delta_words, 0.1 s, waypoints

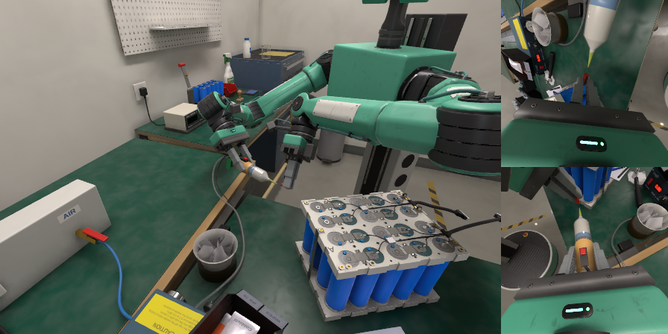R -13 381 625, 49 67 -55, -64 -14 -75, 33. L 100 384 536, -27 80 -54, 49 60 63, 7. Camera 505, 0 53 85, 100 0 0

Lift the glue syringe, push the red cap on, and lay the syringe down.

R right 0 close 32 L left 9 down 4 away 4 tipaway 1 tipleft 1 close 7
